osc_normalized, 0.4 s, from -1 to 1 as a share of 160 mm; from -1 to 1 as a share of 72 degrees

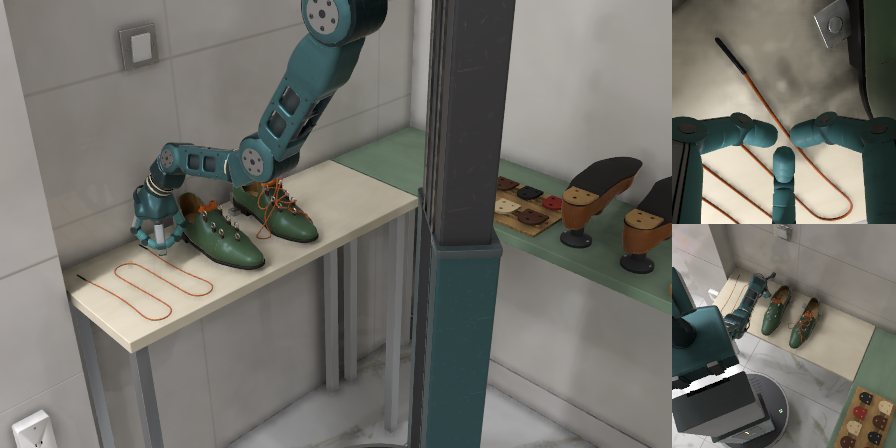R 472 -301 25, 0 0 -100, -95 32 0, 13, tips 0 -15 136, 13 8 136, -13 7 136. Base. Camera 149 1215 934, -4 -87 -49, -100 5 -1

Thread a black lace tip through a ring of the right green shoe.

[-0.002, 0.001, -0.019, 0.000, 0.000, 0.000, 0.82, 0.000, 0.000, 0.000, 0.000, 0.000, 0.000, 0.000, 0.000, 0.000, 0.000, 0.000, 0.000]
